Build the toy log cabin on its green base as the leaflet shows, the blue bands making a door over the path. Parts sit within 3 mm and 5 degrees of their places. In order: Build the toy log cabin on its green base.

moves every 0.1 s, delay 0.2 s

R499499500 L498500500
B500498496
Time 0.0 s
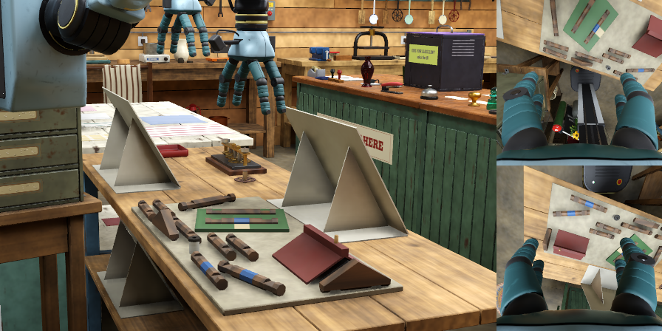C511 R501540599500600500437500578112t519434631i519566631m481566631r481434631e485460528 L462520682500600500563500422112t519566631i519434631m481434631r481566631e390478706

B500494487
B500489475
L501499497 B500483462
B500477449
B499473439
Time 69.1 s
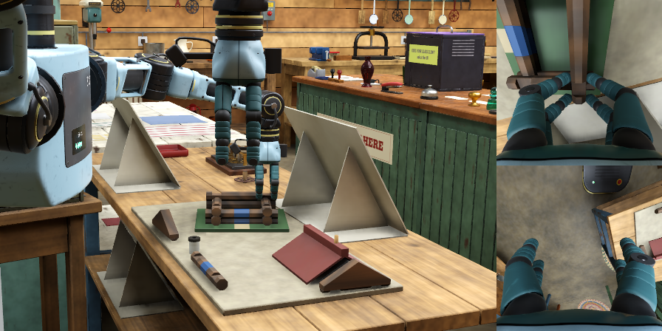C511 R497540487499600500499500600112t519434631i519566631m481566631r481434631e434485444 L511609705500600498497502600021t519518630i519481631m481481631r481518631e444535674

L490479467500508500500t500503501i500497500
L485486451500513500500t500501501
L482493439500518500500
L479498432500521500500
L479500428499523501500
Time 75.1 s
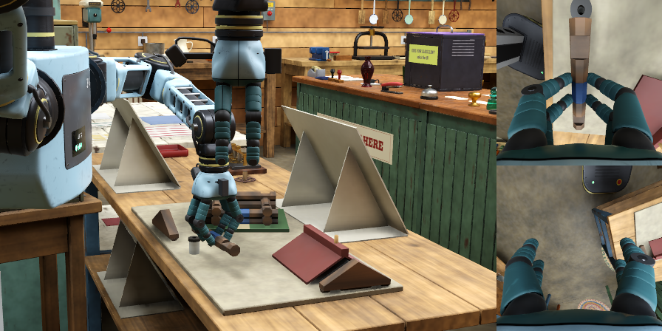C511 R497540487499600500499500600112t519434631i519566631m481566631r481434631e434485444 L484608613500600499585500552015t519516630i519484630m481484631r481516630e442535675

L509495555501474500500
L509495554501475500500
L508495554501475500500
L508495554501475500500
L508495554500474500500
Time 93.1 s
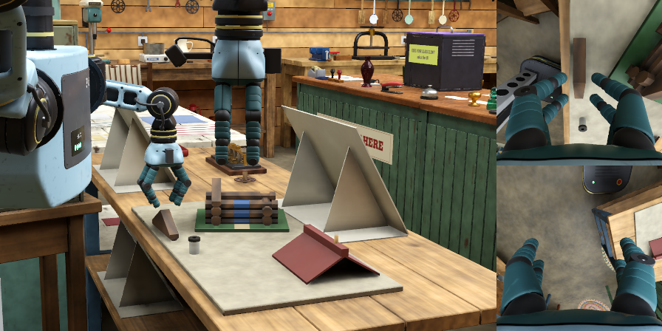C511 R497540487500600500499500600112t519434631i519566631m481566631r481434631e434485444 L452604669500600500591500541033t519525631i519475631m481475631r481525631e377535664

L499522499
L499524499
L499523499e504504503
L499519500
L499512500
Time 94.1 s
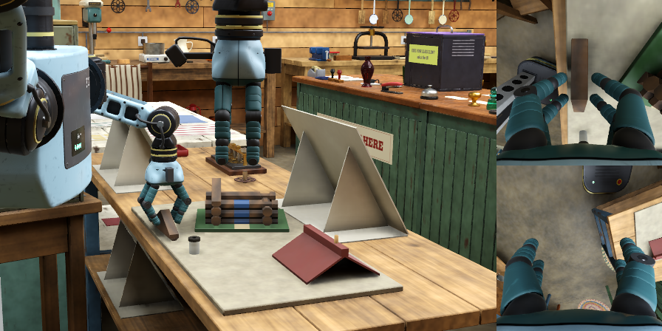C511 R497540487500600500499500600112t519434631i519566631m481566631r481434631e434485444 L452615669500600500591500541033t519525631i519475631m481475631r481525631e380535666

Lt500494500i500505500m500506500r500495500
Lt500490500i500510500m500510500
L500500500t500495500m500505500r500494500
Lt500495500i500504500m500505500r500494500
Lt500499500i500499500m500504500r500495500
Lt500494498i500508497m500508497r500492497
L499499499t500485493i500524489m500523489r500478490
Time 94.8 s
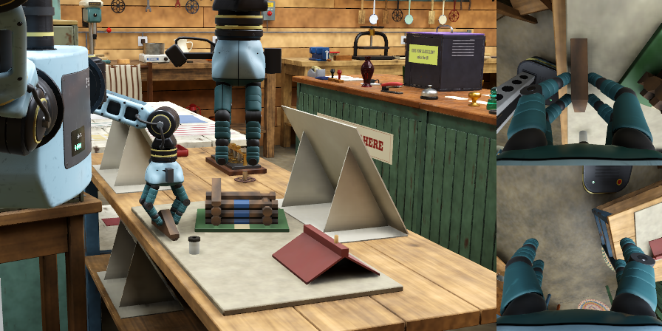C511 R497540487500600500499500600112t519434631i519566631m481566631r481434631e434485444 L452615669500600500591500541020t519518631i519482631m481482631r481519631e380535666

L499491499t500477488i500535480m500534480r500467481
L499479499500501500500i500533482m500532482r500469483
L499465499t500479490
L500453500500503501500t500479490i500534481m500533481r500469482e493498495
L503443501500504502500i500534480e497501498
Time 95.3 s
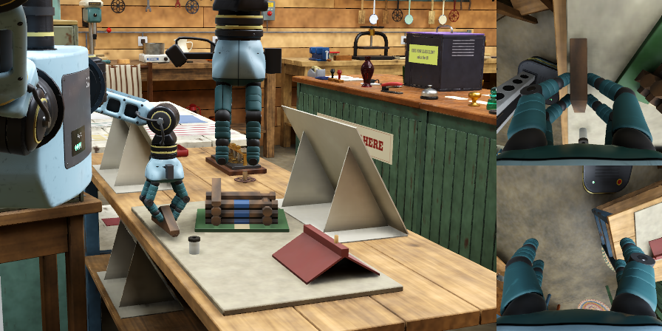C511 R497540487500600500499500600112t519434631i519566631m481566631r481434631e434485444 L452612669500600500591500540015t519515630i519483630m481484630r481516630e379535666

L509438504499506503500
L522441510499508503500
L536450515498509504500
L550465520498510504500
L560478523498510504500e568498531
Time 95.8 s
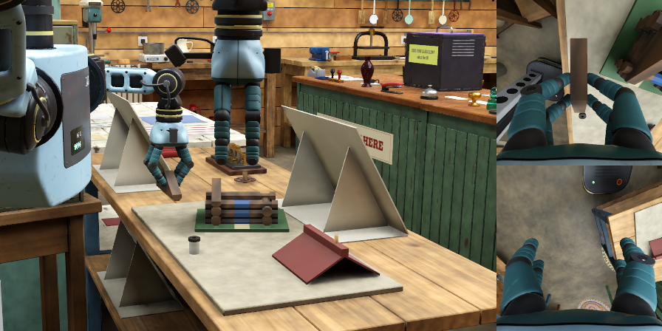C511 R497540487500600500499500600112t519434631i519566631m481566631r481434631e434485444 L456591671498600500594502534015t519515630i519484630m481484630r481516630e380534666

L565489525499511504500
L567495526500511504500
L567498526500511504500
L567500526500510504500
L567501526500510503500
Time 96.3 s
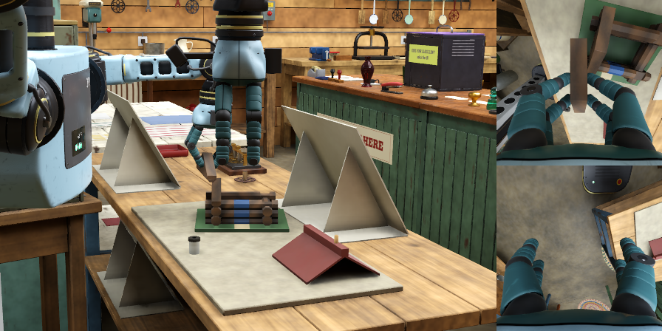C511 R497540487500600500499500600112t519434631i519566631m481566631r481434631e434485444 L479584681491600497597509521015t519515630i519484630m481484630r481516630e404533677

L566502526501510503500
L560509523501509502500
L552518520501508502500
L538527514501506501500
L524532509502505501500
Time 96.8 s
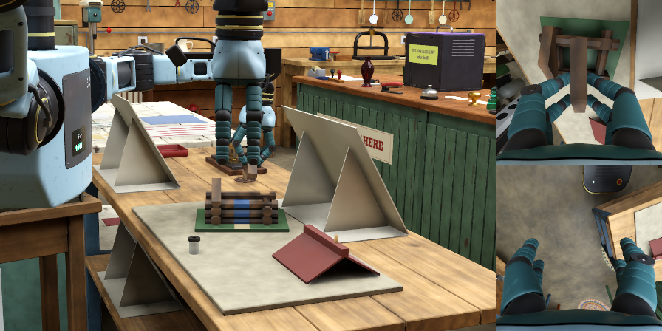C511 R497540487500600500499500600112t519434631i519566631m481566631r481434631e434485444 L503585691485599497599515508015t519515630i519484630m481484630r481516630e434532677

L512531505
L505527502
L502517501
L500509500
hold
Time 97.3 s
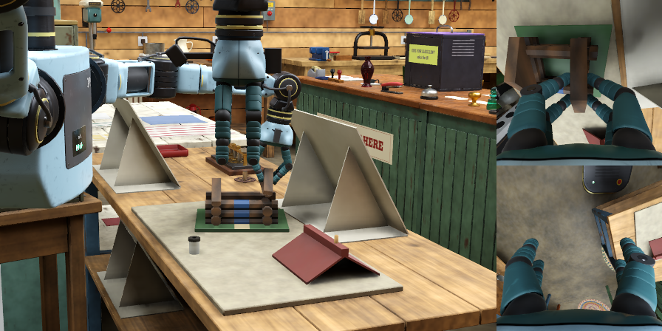C511 R497540487500600500499500600112t519434631i519566631m481566631r481434631e434485444 L512597694483599499599517503015t519515630i519484630m481484630r481516630e448535673

hold
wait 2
L498502499499501500500
L498505499499502501500
L498507499
L499507499
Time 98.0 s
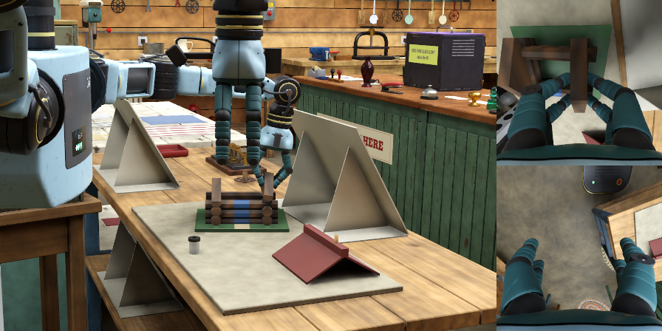C511 R497540487500600500499500600112t519434631i519566631m481566631r481434631e434485444 L512598694484599499599516503015t519515630i519484630m481484630r481516630e448536673

L500505499500500499500
L500503499500500497500
L498501500500500491500
L496501500500500487500
L495501500500500486500
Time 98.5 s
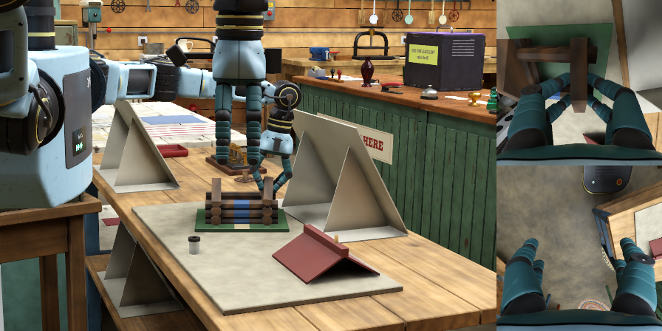C511 R497540487499600500499500600112t519434631i519566631m481566631r481434631e434485444 L512601694484599499599516502015t519515630i519484630m481484630r481516630e448536672

L495502499500500489500
hold
hold
hold
Lm500533480
